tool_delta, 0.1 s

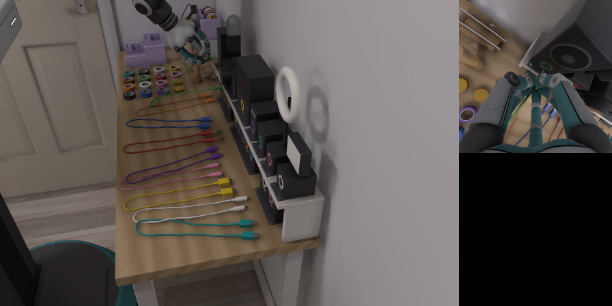R -97 525 1230, 60 79 15, -1 19 -98, 9, tips 0 -13 145, 10 -4 144, 7 10 144, -6 12 144, -12 -5 144. Base. Camera 682, -1 60 80, 100 2 0

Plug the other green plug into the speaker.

R500501501500500500491t500502499i498501499m498498499r500496498l503503498 B500500500
